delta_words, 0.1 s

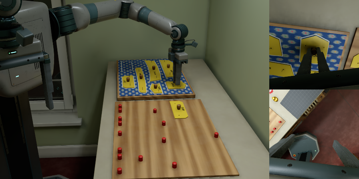R -270 346 626, 0 100 0, -79 0 -61, 128. L 205 635 1447, 0 100 0, 32 0 -95, 16. Base. Camera 677, -1 42 91, 100 2 0

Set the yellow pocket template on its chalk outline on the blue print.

R right 0 tipaway 0 L right 0 tipaway 0 open 15 B500500500
